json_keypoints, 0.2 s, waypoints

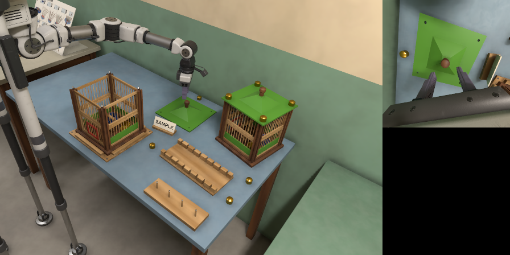R 742 -375 112, -1 0 -100, -86 -51 0, 50. Base. Camera -223 -1129 889, 63 46 -63, 63 -77 7
{"arm": {"points": [742.7, -375.4, 231.9, 772.1, -357.3, 111.8, 711.8, -392.8, 112.1]}, "base": [0.0, 0.0, 0.000]}

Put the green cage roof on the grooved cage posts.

{"arm": {"points": [746.2, -381.6, 229.4, 776.1, -364.1, 109.3, 715.8, -399.6, 109.5]}, "base": [0.5, 0.5, 0.000]}
